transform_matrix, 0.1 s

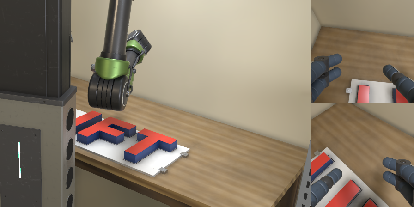R 397 -101 202, 65 28 -71, 39 -92 0, 61, tips 0 -39 145, 12 39 147, -12 39 146. L 469 103 301, 65 -27 -71, -38 -92 1, 62, tips 0 40 146, 12 -39 147, -12 -39 147. Base. Camera -1299 -505 796, 92 12 -38, 16 -99 7
right matrix: 0.649 0.394 0.651 0.397 0.278 -0.919 0.279 -0.101 0.708 0.000 -0.706 0.202; gripper: 0.061; thumb: 0.000 -0.039 0.145; index: 0.012 0.039 0.147; middle: -0.012 0.039 0.146
left matrix: 0.658 -0.383 0.648 0.469 -0.268 -0.924 -0.273 0.103 0.703 0.006 -0.711 0.301; gripper: 0.062; thumb: 0.000 0.040 0.146; index: 0.012 -0.039 0.147; middle: -0.012 -0.039 0.147
base: 0.000 0.000 0.000

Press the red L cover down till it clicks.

right matrix: 0.652 0.386 0.652 0.397 0.272 -0.923 0.273 -0.102 0.707 0.000 -0.707 0.203; gripper: 0.062; thumb: 0.000 -0.040 0.145
left matrix: 0.659 -0.383 0.648 0.469 -0.269 -0.924 -0.273 0.103 0.703 0.006 -0.711 0.301; gripper: 0.063
